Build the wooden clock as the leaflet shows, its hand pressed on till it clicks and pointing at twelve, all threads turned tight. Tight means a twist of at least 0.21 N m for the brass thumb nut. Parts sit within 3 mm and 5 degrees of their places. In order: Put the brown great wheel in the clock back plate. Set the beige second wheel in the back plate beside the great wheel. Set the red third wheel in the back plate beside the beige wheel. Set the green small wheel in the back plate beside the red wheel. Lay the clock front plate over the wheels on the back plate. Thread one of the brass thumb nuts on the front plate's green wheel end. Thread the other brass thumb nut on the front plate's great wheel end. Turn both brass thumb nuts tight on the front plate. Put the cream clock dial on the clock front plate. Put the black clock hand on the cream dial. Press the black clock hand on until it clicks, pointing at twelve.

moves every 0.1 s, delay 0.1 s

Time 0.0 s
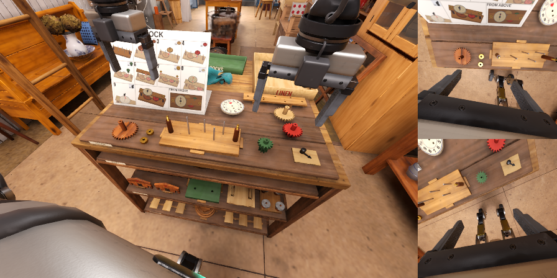C548 R539552314500600500593500463110e596511272 L453549353500600500593500463110e404489300 E521549

hold
B501500504
B504500513
B508500526
B511500539
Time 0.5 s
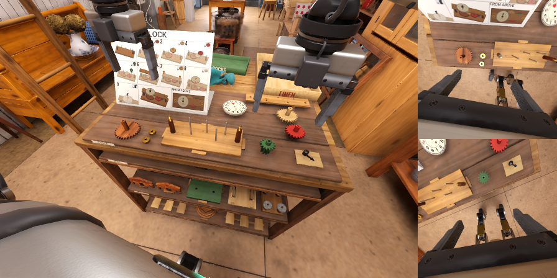C548 R539552314500600500593500463110e597511271 L453549353500600500593500463110e405489301 E521549

R499500501 L499501500 B514501550
L498500500 B517501559
B519501566
B520501570
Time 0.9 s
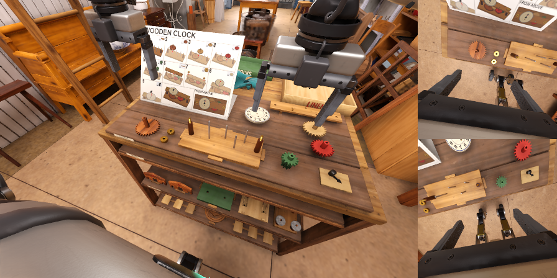C548 R539552314500600500593500463110e597511268 L453549353500600500593500463110e406489301 E521549

L500500499 B521502573
R499500500 B521502573
B521501571
B519501567
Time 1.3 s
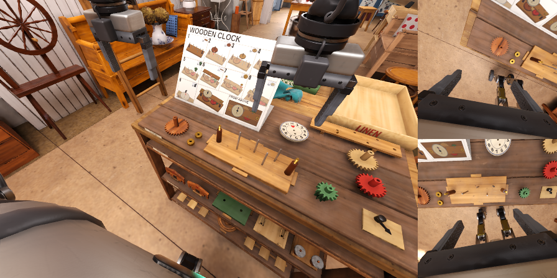C548 R539552314500600500593500463110e597511268 L453549353500600500593500463110e406489301 E521549

B517501560
B514501551
L500500500 B511500540
R501500499 L501500500 B508500528
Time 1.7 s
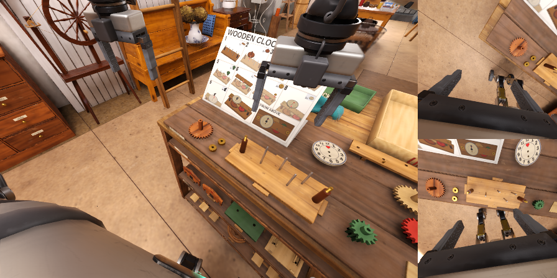C548 R539552314500600500593500463110e597511270 L453549353500600500593500463110e405489300 E521549

B505500515
L502499500
R501500500
hold
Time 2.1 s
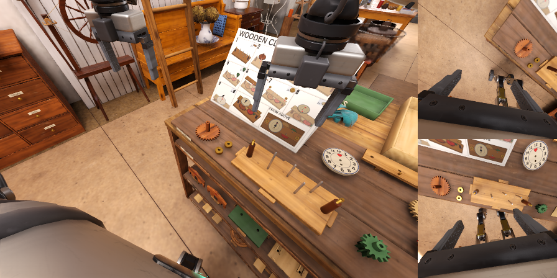C548 R539552314500600500593500463110e596511272 L453549353500600500593500463110e404489300 E521549

hold
hold
E493499
E471498
E439495
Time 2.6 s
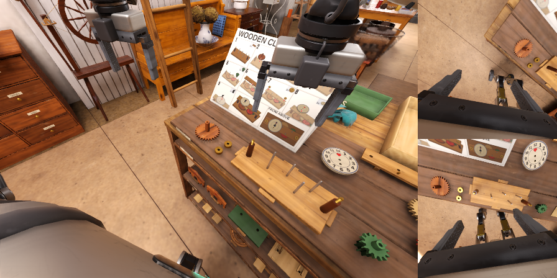C548 R539552314500600500593500463110e596511272 L452549353500600500593500464110e404489299 E521549

E407493
E385491
E379490
E391491
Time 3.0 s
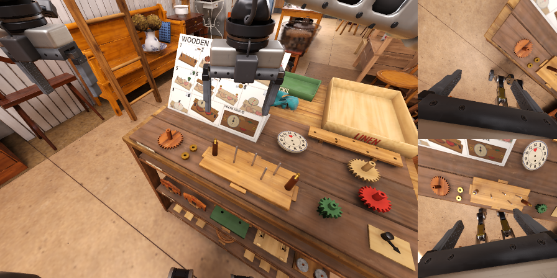C547 R509552322500600500600500497110e577512302 L415549329500600500600500497110e387489263 E501547

E419493
hold
hold
hold
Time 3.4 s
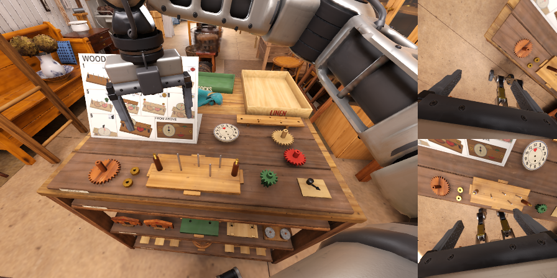C545 R473553318500600500593500536110e544512326 L384550288500600500593500536110e384490216 E479545

hold
hold
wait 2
R513500506
R527500514
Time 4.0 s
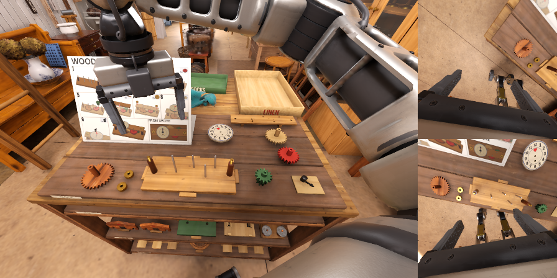C545 R471553318500600500593500538110e542512327 L382550286500600500593500538110e384490214 E477545

R538500520
R544500522
R546500523
R547500524
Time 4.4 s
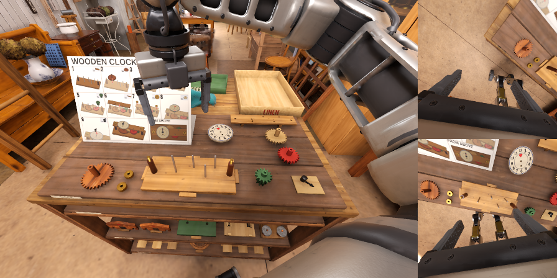C545 R487553325500600500593500538110e557515327 L382550286500600500593500538110e384490214 E477545

R547500524
R546500523
R546500523e538502486
R546500524
